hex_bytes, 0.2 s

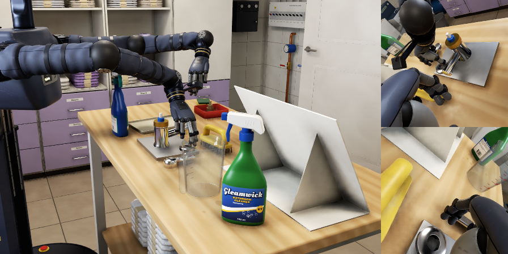R -11 450 1313, -1 100 0, 42 0 -91, 69, tips 15 5 124, 24 89 125, 6 89 125, -10 40 66, -21 39 59. L 18 330 1560, 0 100 0, 25 0 97, 38, tips 15 -21 124, 24 -73 126, 6 -73 125, -10 -40 66, -22 -39 60. Base. Camera 1382, 0 30 96, 100 0 0

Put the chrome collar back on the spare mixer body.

8028038608008008004648008008008008008008008008008008008008008008008008008008008008009BF800800800800800800800800800800800800800800800800800800
